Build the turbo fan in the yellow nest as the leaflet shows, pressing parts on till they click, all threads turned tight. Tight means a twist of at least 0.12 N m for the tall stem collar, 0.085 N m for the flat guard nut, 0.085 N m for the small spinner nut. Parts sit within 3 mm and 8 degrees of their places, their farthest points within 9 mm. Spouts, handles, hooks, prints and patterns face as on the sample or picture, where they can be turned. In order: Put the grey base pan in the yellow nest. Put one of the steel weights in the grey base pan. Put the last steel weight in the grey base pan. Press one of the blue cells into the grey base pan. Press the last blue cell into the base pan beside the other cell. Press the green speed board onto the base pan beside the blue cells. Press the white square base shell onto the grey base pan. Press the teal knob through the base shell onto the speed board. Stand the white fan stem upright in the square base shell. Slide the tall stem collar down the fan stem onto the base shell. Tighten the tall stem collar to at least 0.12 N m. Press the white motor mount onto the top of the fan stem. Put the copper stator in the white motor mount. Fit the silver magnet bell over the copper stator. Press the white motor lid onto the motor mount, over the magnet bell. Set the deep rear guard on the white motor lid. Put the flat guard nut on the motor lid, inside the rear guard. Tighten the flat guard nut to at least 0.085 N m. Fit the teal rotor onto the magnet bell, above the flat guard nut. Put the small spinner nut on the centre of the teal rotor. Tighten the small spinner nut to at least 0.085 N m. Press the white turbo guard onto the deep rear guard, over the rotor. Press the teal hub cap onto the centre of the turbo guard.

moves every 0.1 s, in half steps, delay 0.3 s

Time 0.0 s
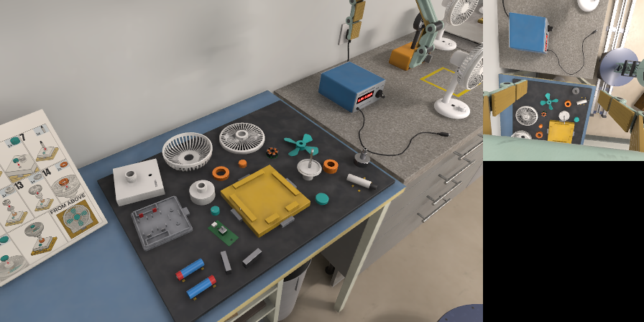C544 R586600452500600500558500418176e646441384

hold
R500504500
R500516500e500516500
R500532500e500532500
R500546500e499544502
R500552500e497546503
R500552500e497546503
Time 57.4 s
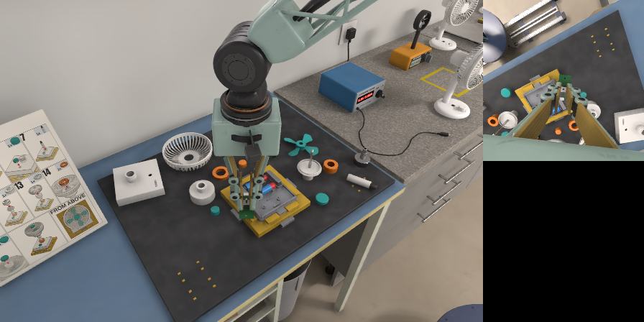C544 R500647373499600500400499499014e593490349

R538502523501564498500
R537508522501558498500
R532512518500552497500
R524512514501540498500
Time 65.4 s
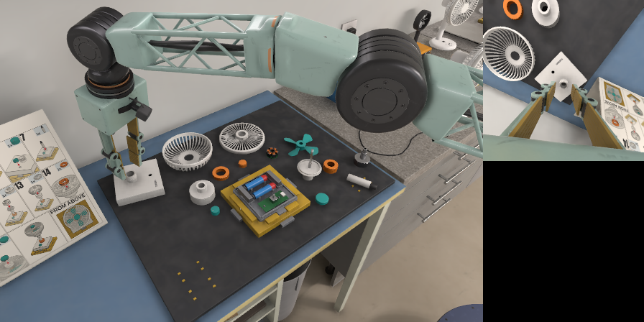C544 R426649402486599508447500415044e551567363

R500518500
R500508500
hold
hold
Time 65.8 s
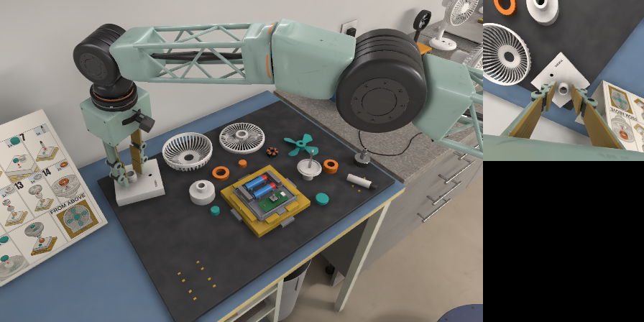C544 R426655403487599509447500415044e551567363

R500502500498500499471
hold
hold
hold
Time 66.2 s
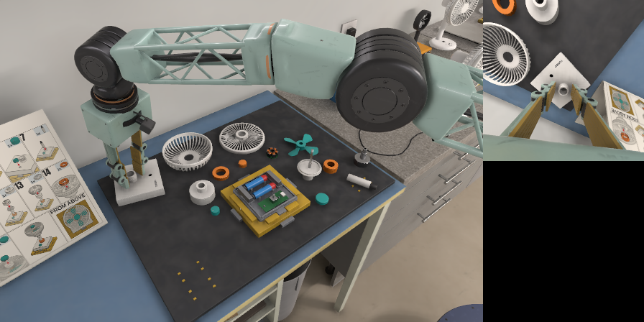C544 R426656403486599509447500415044e551567363

hold
hold
hold
hold
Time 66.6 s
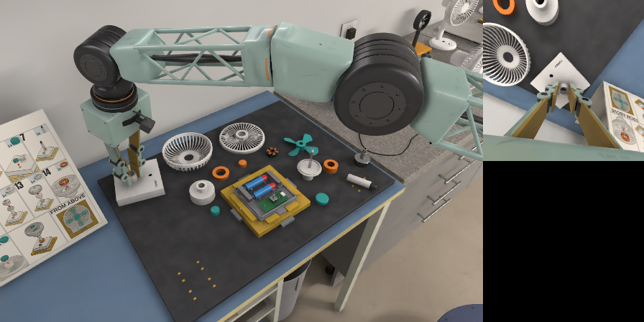C544 R426656403487599508447500415025e551569363

R500492500
R503482500
R511458499500504500500
R522442498500510500500
R542438495498518499500
R559452493498524499500
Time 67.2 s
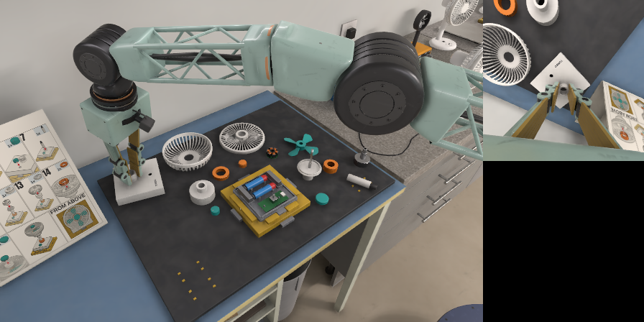C544 R426655402487599508447500415025e551568363

R573464492497532497500
R588474489497538497500
R598486486497542495500
R609492485497546495500
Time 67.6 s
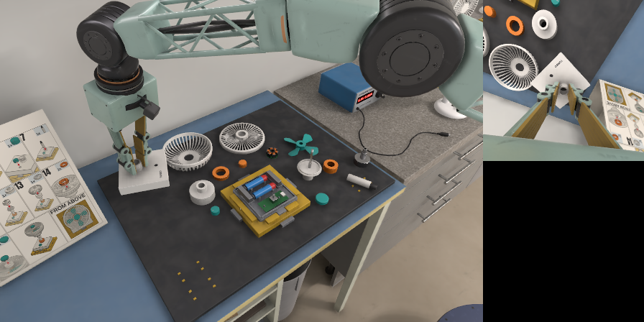C544 R434644402487599509438499422025e557547362

R614492486498550493500
R617492486498552493500
R617492486498552493500
R617494486498552493500
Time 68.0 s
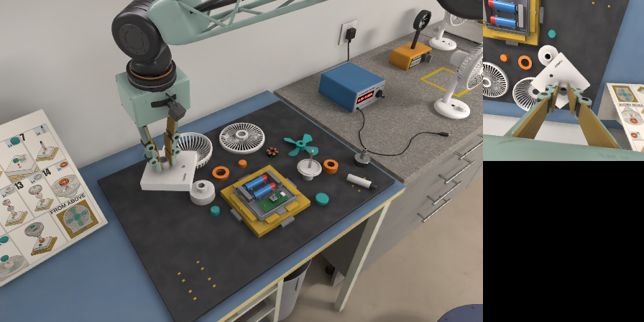C544 R450641399489599510420497440025e570521358

R617494486499552492500
R615494487499552492500
R612496488501550493500
R604500489501546496500
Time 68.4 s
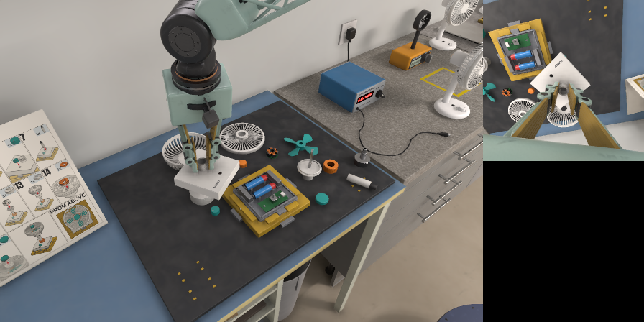C544 R474639396493599512404497473025e583502355

R588506489502540494500
R562508493501528493500
R534510496499516494500
R513506500499508494500
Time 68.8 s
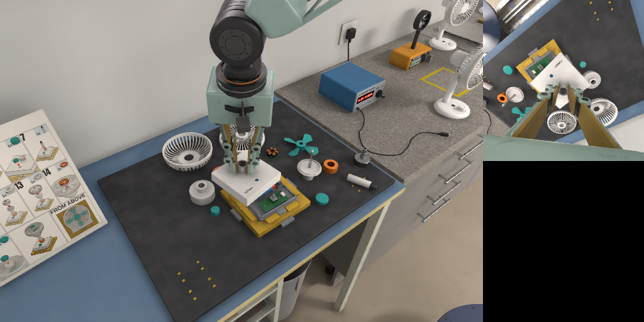C544 R501639393499599514401497513025e595489352

R503502500
hold
hold
hold
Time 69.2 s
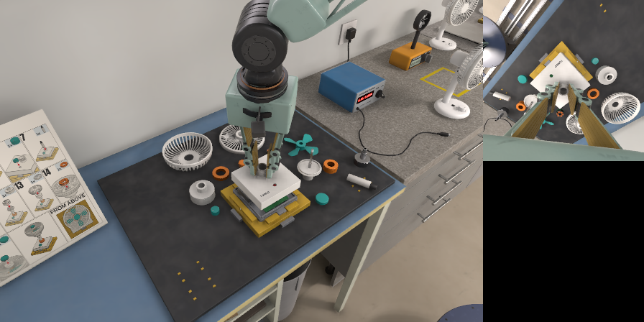C544 R510640392503599514404499527025e598486352

hold
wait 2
R500520500
R500538500
R497544500502500501500
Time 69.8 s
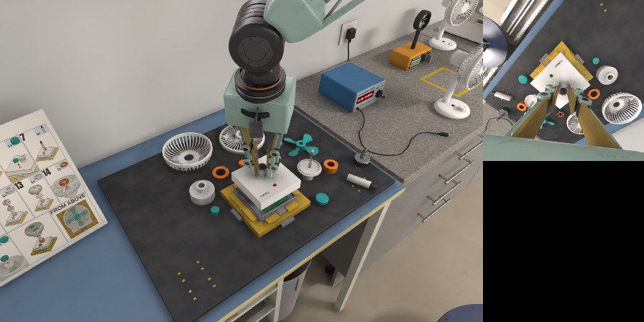C544 R510640392504599514404500527025e597487352

R500530500
R500518500
R500514500
R500508500
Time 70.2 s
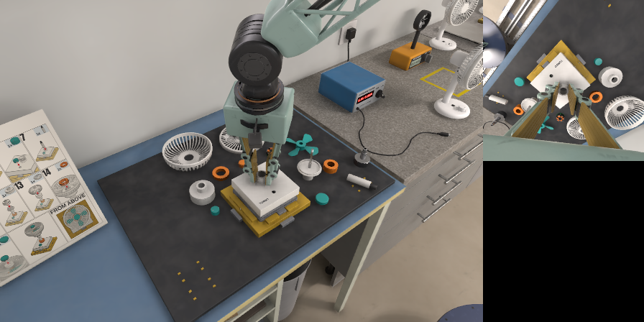C544 R510646392505599515404500527025e595490352

hold
hold
hold
R500510500
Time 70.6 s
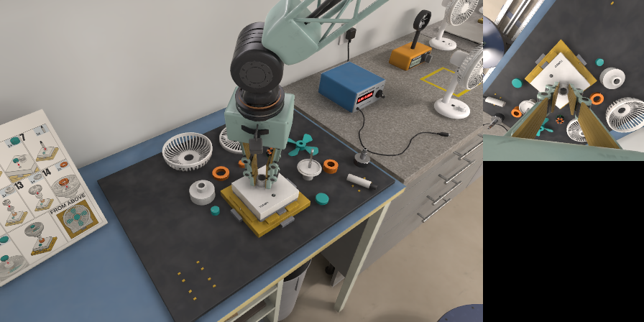C544 R510649392504599515404500527025e594491353

R500520500
R500528500
R500532500
hold
hold
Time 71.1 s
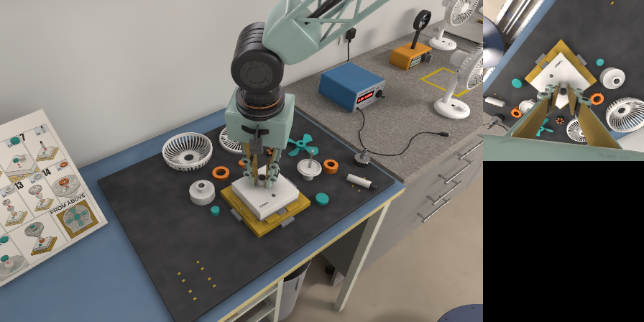C544 R510649392504599515404500527025e593491353

R500538500
R500544500
R499546502
R499548502
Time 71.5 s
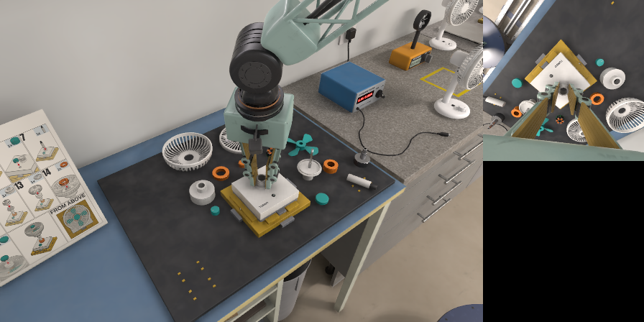C544 R510649392504599515404500527025e593491353

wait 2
R499522502
R499502502
R499498502
hold
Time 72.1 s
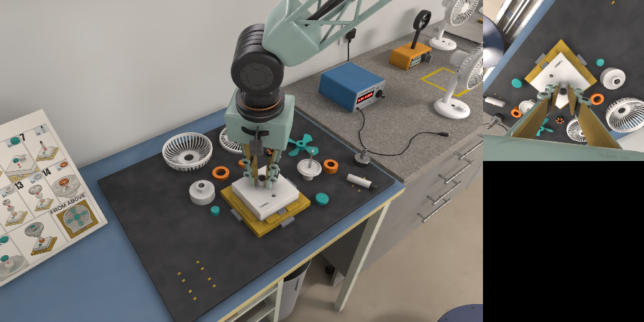C544 R510650392504599516404500527025e593491353

hold
R500500500500500500500
hold
hold
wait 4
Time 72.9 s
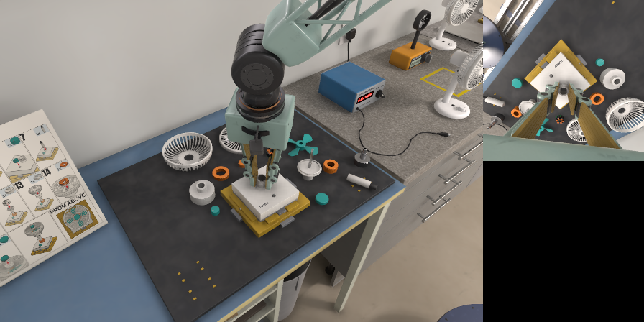C544 R510650392504599516404499527025e593491352

hold
R500500500500500500511
hold
hold
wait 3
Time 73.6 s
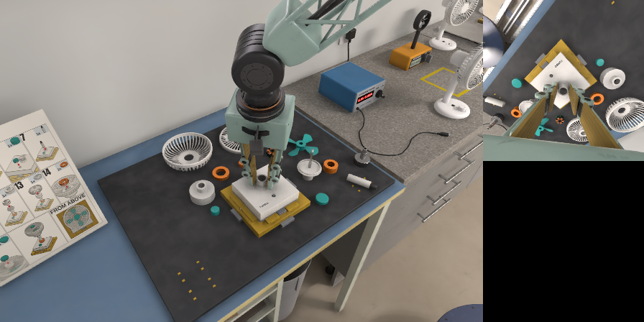C544 R510650392504599516404499527036e594491352

R500492500
R497482500498500499500
R496470499
R491466498497498500495
R478468490494492501500
R457476483494488501500
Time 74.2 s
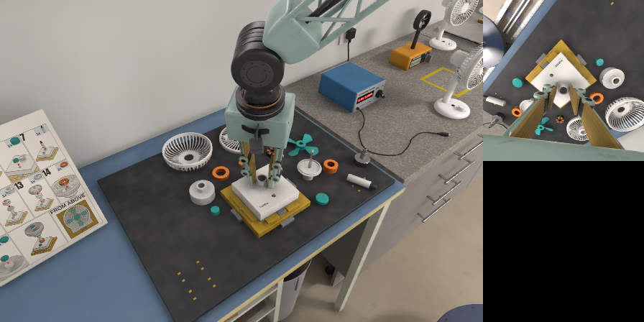C544 R510648392504599515404500527036e594490352

R436494474490484500500
R423510469489480501500
R419530471486480502500
R424544470488480503500
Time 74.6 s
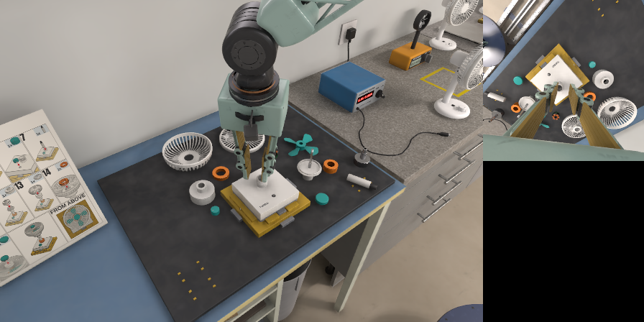C544 R505641390503599512403500522031e595489352

R436554474489482504500
R449556477491486505500
R464546487493492505500
R478532492495496506500
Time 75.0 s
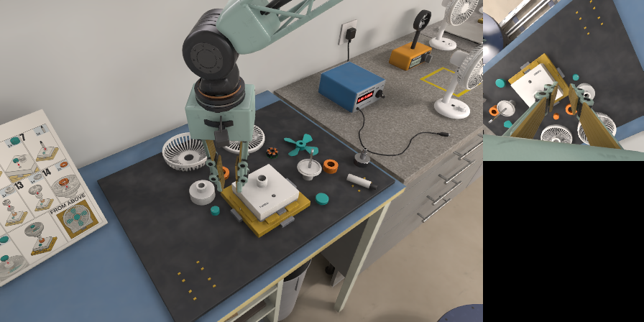C544 R491645384503600505401502511031e584500353

R491514495498498506500
hold
hold
hold
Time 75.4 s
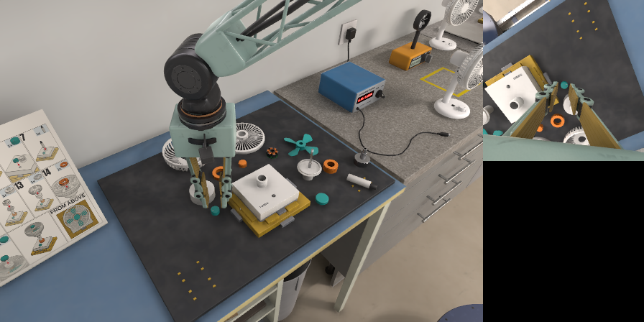C544 R482655381502600500400502502031e577509354

hold
hold
hold
R500520500
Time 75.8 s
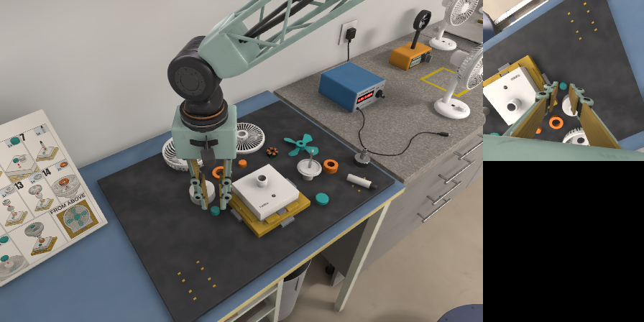C544 R481656381500600500400500501031e578508354

R500536500
R500540500
R500526500
R500512500
hold
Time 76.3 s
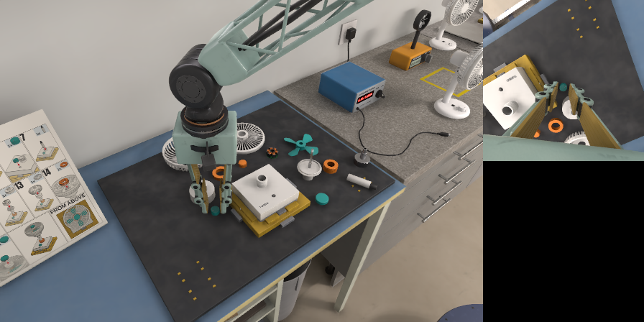C544 R481660381500600500400500501031e577510354

hold
R500500500500500500480
hold
hold
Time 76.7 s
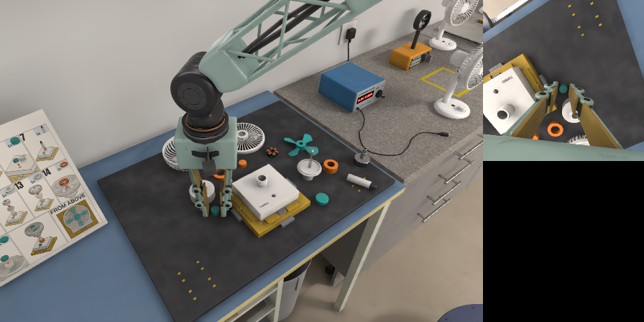C544 R481663381500600500400500501031e575512355

hold
hold
hold
hold
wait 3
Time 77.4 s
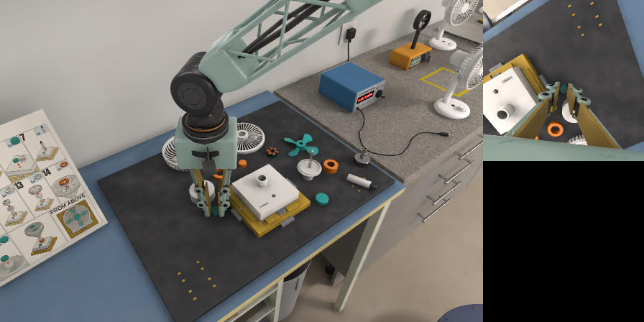C544 R481663381500600500400500501021e575512355

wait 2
R500494500
R500484500
R503468500500498500500
R504456501500494500500
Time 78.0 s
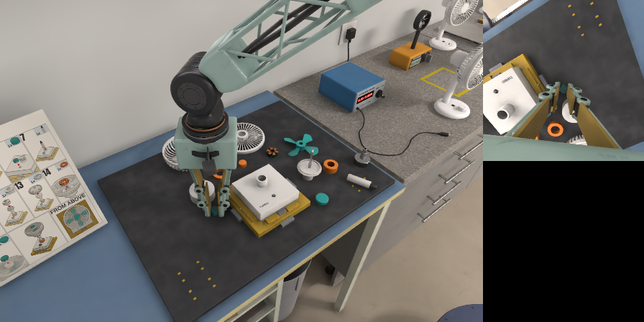C544 R481663381500600500400500501020e575512355

R514450501501482498500
R524450502500468497500
R539454503500454497500
R547460505498442499500
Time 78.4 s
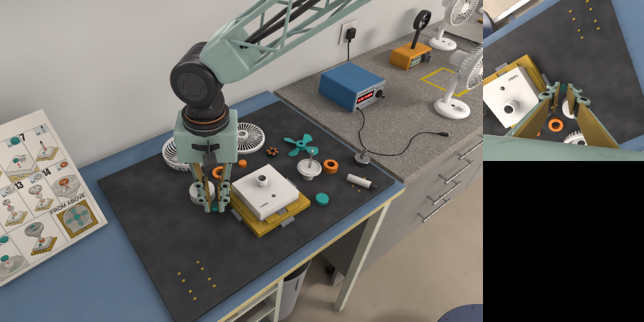C544 R481657381499600500400499500020e578508354

R553466504498436499500
R553472504500434497500
R553478504500434497500
R552480506500434497500
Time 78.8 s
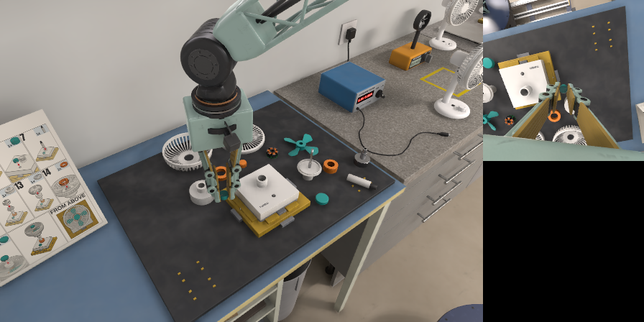C544 R489648381499600500405499469020e585500353

R555486505500434497500
R553490504500434497500
R553498504500434497500
R553500504500436497500
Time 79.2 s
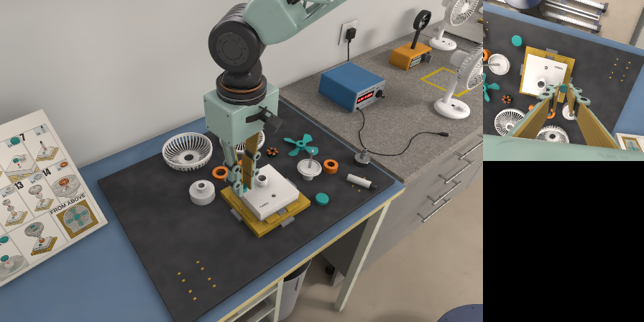C544 R500642382499600500430499428020e593491353

R546512503501442498500
R539520503501452498500
R524526502500468497500
R514522501500482497500
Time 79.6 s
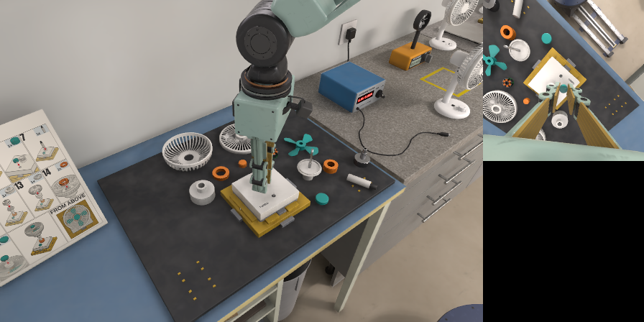C544 R510641382499600499466499406020e600485354

R504514501
R503504500500498500500
hold
hold
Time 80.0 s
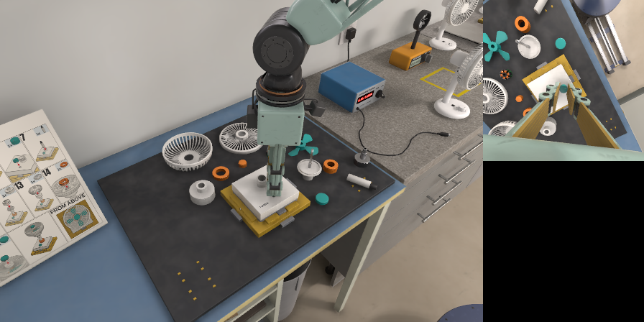C544 R517646383500600499497499400020e601484354

hold
hold
hold
R498512499
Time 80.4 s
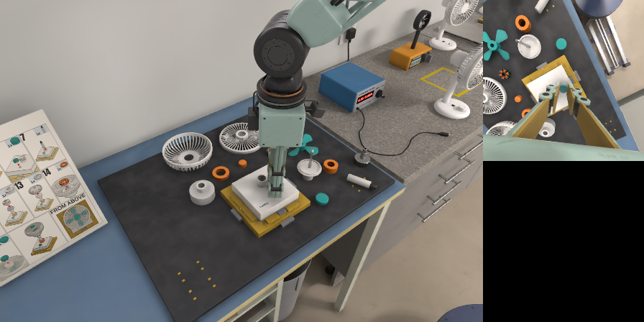C544 R517646383500600500498500400020e601484354

R498522499
R498526499
R500518500
R500514500
R500516500
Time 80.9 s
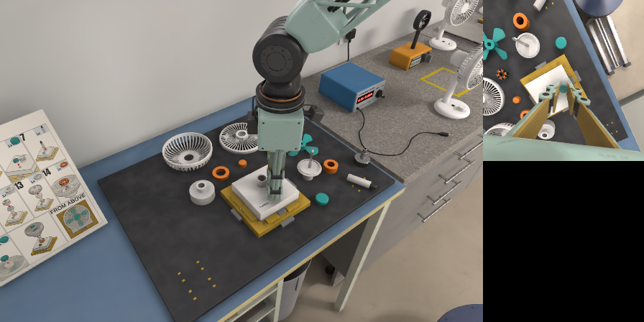C544 R517649383500600499497499400020e600486355

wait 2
R502522501
R502528501
R500530500
R500532500
